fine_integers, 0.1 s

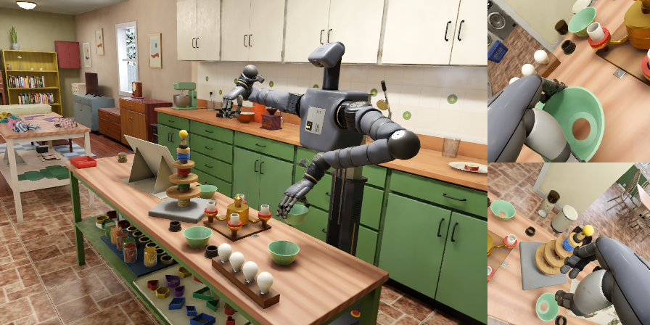R 430 -210 442, 0 0 -100, 98 21 0, 25, tips 15 27 125, 24 66 125, 6 67 125, -10 41 66, -22 39 59. L 376 253 131, 0 0 -100, -100 1 0, 96, tips 15 19 119, 21 -108 123, 4 -94 125, -12 -95 122, -29 -106 101. Base. Camera 1111 1329 663, -42 -87 -26, -90 43 3
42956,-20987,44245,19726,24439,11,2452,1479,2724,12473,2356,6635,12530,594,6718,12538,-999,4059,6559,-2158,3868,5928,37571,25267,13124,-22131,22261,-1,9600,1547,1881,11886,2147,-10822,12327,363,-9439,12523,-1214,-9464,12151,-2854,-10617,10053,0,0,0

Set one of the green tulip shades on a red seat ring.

42936,-20998,44221,19725,24445,15,2439,1495,2745,12475,2354,6644,12529,591,6725,12538,-1002,4051,6534,-2131,3871,5936,38687,21168,14613,-20317,23930,-3,9056,1516,1482,12033,2120,-10371,12506,368,-9276,12524,-1210,-9484,12149,-2854,-10717,10053,0,0,1
